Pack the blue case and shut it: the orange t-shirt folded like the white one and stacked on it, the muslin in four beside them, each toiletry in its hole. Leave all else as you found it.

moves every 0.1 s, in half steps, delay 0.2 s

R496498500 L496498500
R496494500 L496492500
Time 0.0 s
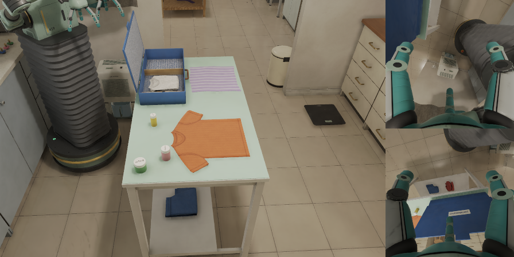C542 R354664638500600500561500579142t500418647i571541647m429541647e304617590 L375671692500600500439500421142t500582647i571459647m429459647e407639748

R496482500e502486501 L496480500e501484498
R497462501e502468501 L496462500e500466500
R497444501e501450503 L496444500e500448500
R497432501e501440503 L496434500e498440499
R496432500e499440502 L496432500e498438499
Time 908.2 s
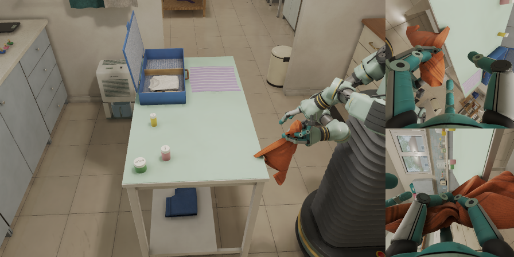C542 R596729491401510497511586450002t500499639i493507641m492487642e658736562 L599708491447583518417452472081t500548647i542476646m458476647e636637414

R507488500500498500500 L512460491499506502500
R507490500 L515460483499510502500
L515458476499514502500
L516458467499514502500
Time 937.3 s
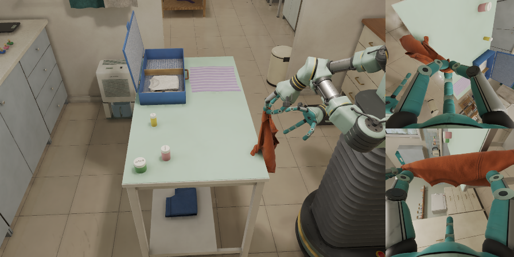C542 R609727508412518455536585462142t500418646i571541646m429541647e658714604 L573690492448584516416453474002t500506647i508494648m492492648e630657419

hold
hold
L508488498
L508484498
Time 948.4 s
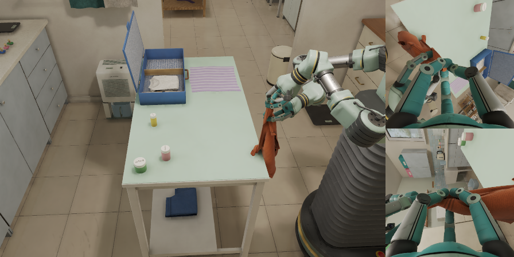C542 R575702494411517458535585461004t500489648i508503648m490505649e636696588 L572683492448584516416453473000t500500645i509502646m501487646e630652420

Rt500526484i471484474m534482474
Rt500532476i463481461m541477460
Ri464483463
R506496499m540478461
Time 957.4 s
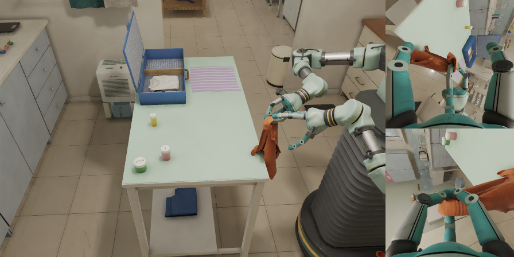C542 R575703492417541462553579470000t500493646i506500647m492506648e631686584 L588692466429557542432428483142t500582647i571460647m429459646e652681381

R498490499516502467500 L538566507517496529500e567618499
R500490500515502469500 L538568507516496527500
R500490500515500469500 L537570509515496526500
R500490500514500471500 L536570511513496525500
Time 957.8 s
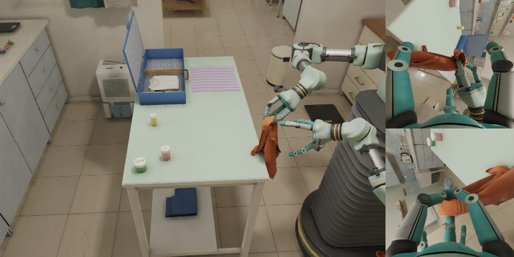C542 R574703492426559467567570475000t500493646i506500647m493506648e628676581 L593702467420541545445421474142t500582647i571460647m429459646e661698379

R497490501512500472500 L534570514513496525500
R498490499510502476500 L532566513511496524500
R498492499509502478500 L529564514511496521500
R500492500510502480500 L526558511509496520500
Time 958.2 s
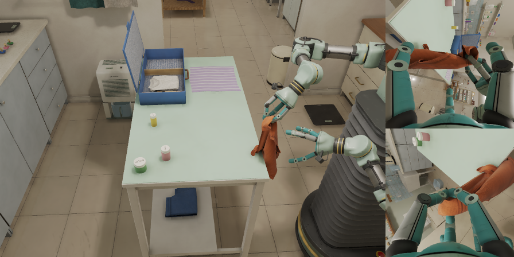C542 R574702492437572472577560479000t500493646i506500647m493506648e626668577 L598713469415526546456416467142t500582647i571460647m429459646e673715380

R499492502509502482500 L523554512508498517500
R501492503507500485500 L520540510506498513500
hold
hold
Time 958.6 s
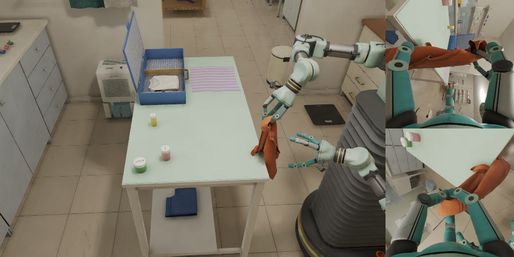C542 R573702491445580477584552481000t500493646i506500647m493506648e625663573 L602723470412515545466414462142t500582647i571460647m429459646e686727383

hold
hold
R504492500
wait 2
R506490501 L503498502
R508488503 L502498504
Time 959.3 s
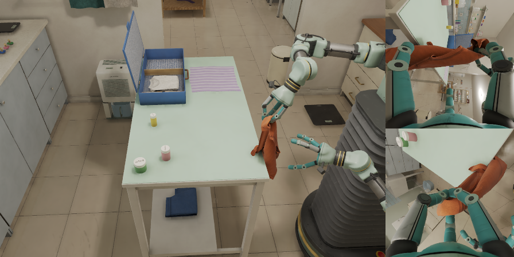C542 R573702491448582477585549482000t500493646i506500647m493506648e625661572 L603725471411513545468414460142t500582647i571460647m429459646e690730385

hold
R505490503
L503496502
hold
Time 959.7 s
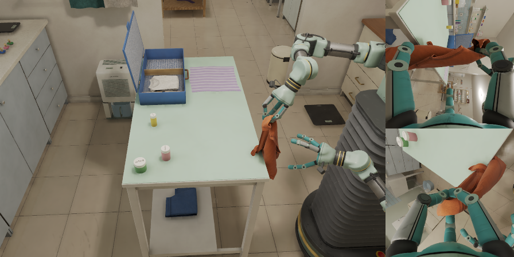C542 R574702491448582478585549482000t500493646i506500647m493506648e625661572 L603725471411513545468414460142t500582647i571460647m429459646e689731385

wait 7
R503482502
R503474502
R503472502
hold
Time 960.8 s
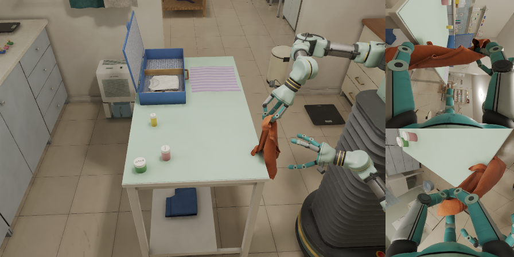C542 R574701492448582478585549482000t500493646i506500647m493506648e625661572 L603725471411513545468414460142t500582647i571460647m429459646e689731385

hold
hold
hold
hold
hold
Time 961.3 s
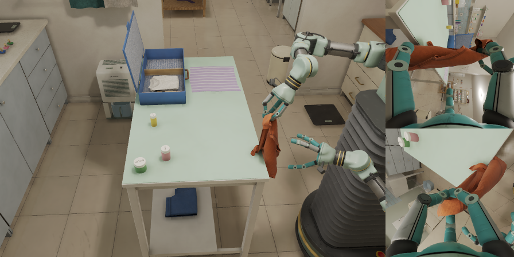C542 R573699492448582478585549482000t500494646i506501647m493507648e625659572 L603725471411513545468414460142t500582647i571460647m429459646e689731385

hold
R503478502
R503470502
R503470502
R504476500
Rt500528479
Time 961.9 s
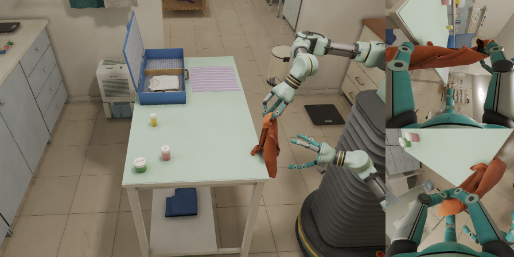C542 R573698492448582478585549482000t500494646i506501647m493508648e625658572 L603725471411513545468414460142t500582647i571460647m429459646e689731385

hold
hold
hold
hold
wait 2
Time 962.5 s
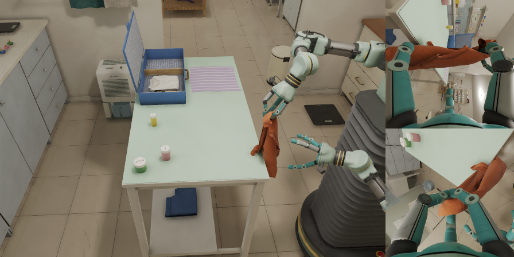C542 R573697491448582478585549482000t500495645i506502647m494509648e625658571 L603725471411513545468414460142t500582647i571460647m429459646e689731385

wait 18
L504498509502496501500
L502498515502492501500
L501500524502488501500
L496500528499486502500
L494500532499484502500
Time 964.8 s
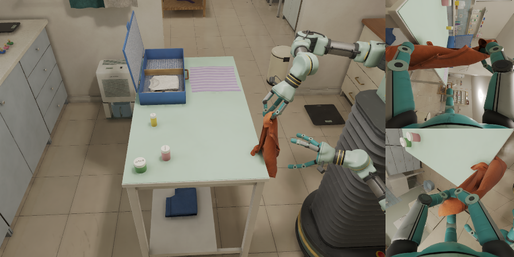C542 R573697491448582478585549482000t500495645i506502647m494509648e625658571 L603725472410512543469414459142t500582647i571460647m429459646e690732387

L492500532499484502500
L490502534499482502500
L486502534501480503500
L482502533502478501500
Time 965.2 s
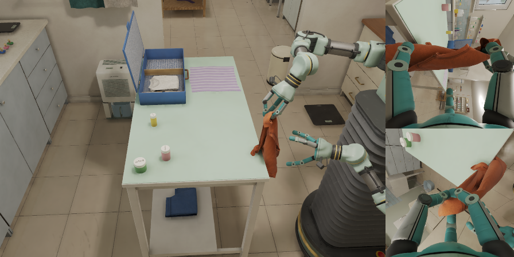C542 R573697491448582478585549482000t500495645i506502647m494509648e625658571 L601726477407512535473414457142t500582647i571460647m429459646e689738396

L478500531502476501500
L472500530500476500500
L466502528499476502500
L455500524499476502500
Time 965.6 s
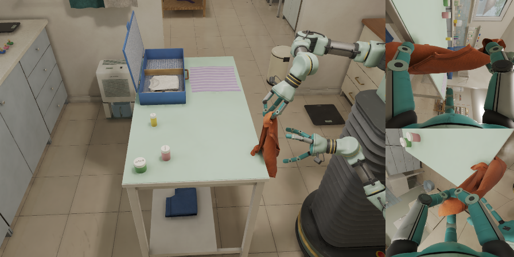C542 R573697491448582478585549482000t500495645i506502647m494509648e625658571 L597727482403511523479414453142t500582647i571460647m429459646e688745410

L442500521500476500500
L436500516500478500500
L432500514500478500500
L433500513500482500500
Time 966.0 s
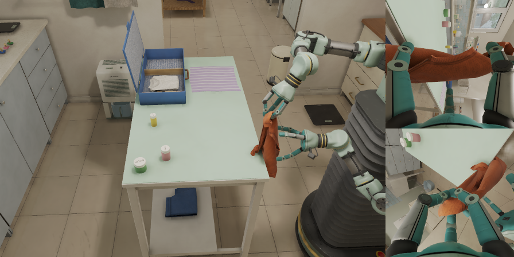C542 R573697492448582478585549482000t500495645i506502647m494509648e625658571 L589728486401511510486414451142t500582647i571460647m429459646e684748424

L437498510500486500500
L444498507500490500500
L449498506500492500500
L452498505500494500500
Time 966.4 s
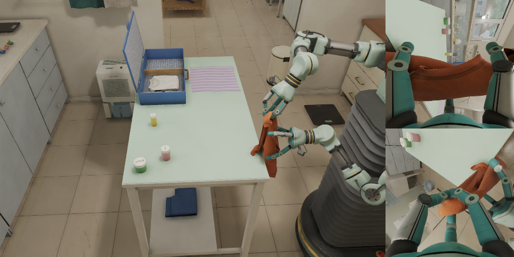C542 R573697492448582477585549482000t500495645i506502647m494509648e625658571 L578728487401511500491414450142t500582647i571460647m429459646e678746434

L456496503502494501500
L461496502
L468496502500496500500
L480496502
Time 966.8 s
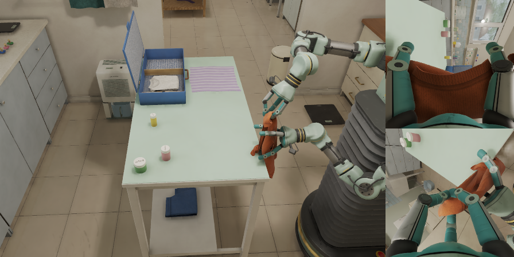C542 R573697492448582477585549482000t500495645i506502647m494509648e625657571 L569729488401511496493414450142t500582647i571460647m429459646e672744439

hold
hold
hold
hold
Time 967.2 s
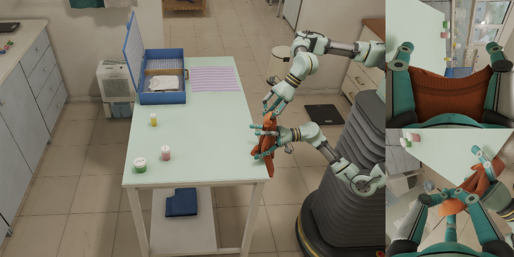C542 R573697492448582477585549482000t500495645i506502647m494509648e625657571 L565729489401511495493414450142t500582647i571460647m429459646e669742441

hold
hold
L504494498
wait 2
L504496498
hold
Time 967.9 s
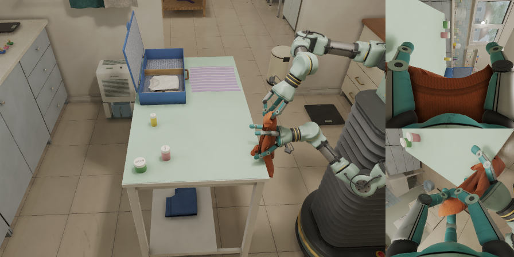C542 R573697492448582477585549482000t500495645i506502647m494509648e625657571 L565729488401511495493414450142t500582647i571460647m429459646e669742441

hold
Lt500495500i496502499m505503500
hold
L504496500t500495500i497501499m505503500
Lt500497500i496502500m504503500
Lt500497500i495502500m504503500
Lt500497500i495503500m504502500
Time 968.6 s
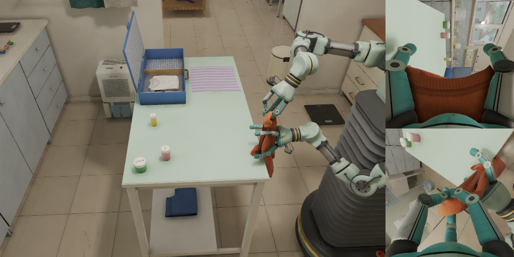C542 R573697492448582477585549482000t500495645i506502647m494509648e625657571 L565729488401511495493414450136t500576647i566462646m435462647e669742441

Lt500497500i496502500m504502500
Lt500497500i496503500m504502500
Lt500497500i496503500m504502500
Lt500497500i496503500m504502500
Lt500497500i495502500m504502500
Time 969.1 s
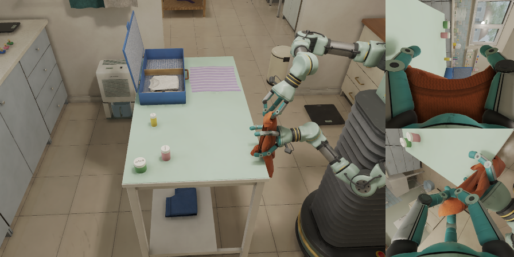C542 R573697492448582477585549482000t500495645i506502647m494509648e625657571 L565729488401511495493414450122t500571647i559466647m441466647e669742441

Lt500497500i495502500m504503500
Lt500496500i495502500m504503500
Lt500496500i495503500m504503500
Lt500496500i495503500m505502500
Lt500496500i495503500m505502500
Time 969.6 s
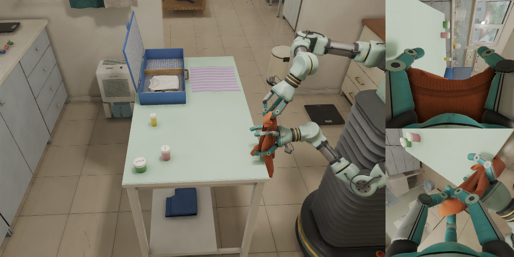C542 R573697492448582477585549482000t500495645i506502647m494509648e625657571 L565729488401511495493414450110t500566647i553469646m446469647e669742441

Lt500496500i495503500m505502500
Lt500496500i495503500m504503500
Lt500496500i496503500m504503500
Lt500496500i496503500m504503500
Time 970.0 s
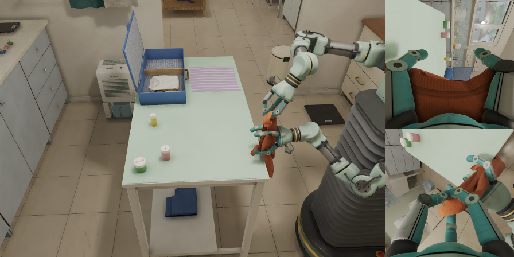C542 R573697492448582477585549482000t500495645i506502647m494509648e625657571 L565729488401511495493414450098t500561647i547473646m452472646e669742441

Lt500495500i496503500m505502500
Lt500495500i496502500m505502500
Lt500496500i495502500m504502500
Lt500496500i496502500m504503500
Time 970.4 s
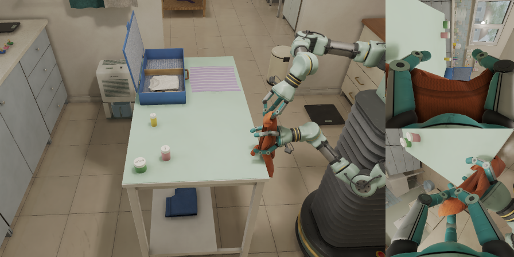C542 R573697492448582477585549482000t500495645i506502647m494509648e625657571 L565729488401511495493414450087t500556647i542476646m457475646e669742441

Lt500496500i496502500m504503500
Lt500495500i496503500m504503500
Lt500495500i496502500m504502500
Lt500495500i496502500m504502500
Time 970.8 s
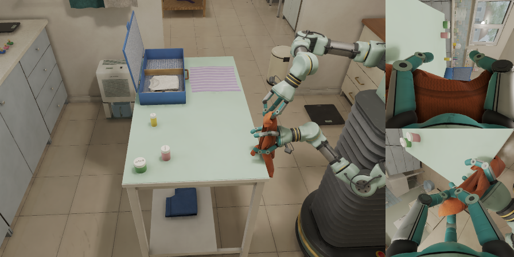C542 R573697492448582477585549482000t500495645i506502647m494509648e625657571 L565729488401511495493414450076t500550647i537478646m462478647e669742441

Lt500495500i496502500m504502500
Lt500495500i496502500m504502500
Lt500495500i496503500m504503500
Lt500494500i496503500m504503500
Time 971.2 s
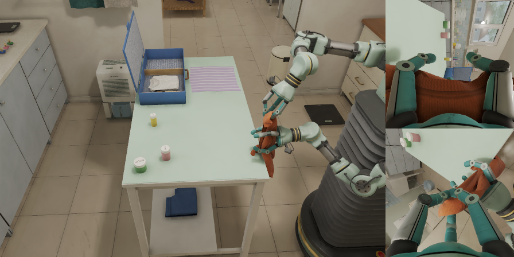C542 R573697492448582477585549482000t500495645i506502647m494509648e625657571 L565729488401511495493414450065t500544647i533481647m466480647e669742441

Lt500494500i496502500m504502500
Lt500494500i496502500m504502500
Lt500494500i496502500m504502500
Lt500494500i496502500m504502500
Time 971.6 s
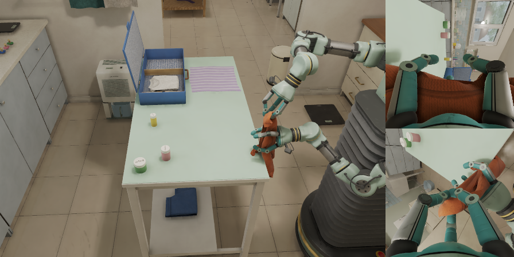C542 R573697492448582477585549482000t500495645i506502647m494509648e625657571 L565729488401511495493414450053t500537647i528484646m471483647e669742441

Lt500494500i496502500m504502500
Lt500494500i496502500m504502500
Lt500494500i496502500m504502500
Lt500494500i496502500m504503500
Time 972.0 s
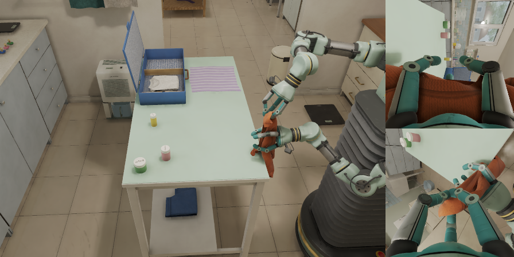C542 R573697492448582477585549482000t500495645i506502647m494509648e625657571 L565729488401511495493414450041t500529647i524486646m475486647e669742441

Lt500494500i496503500m504503500
Lt500494500i496503500m504503500
Lt500494500i496503500m504502500
Lt500494500i496502500m505502500
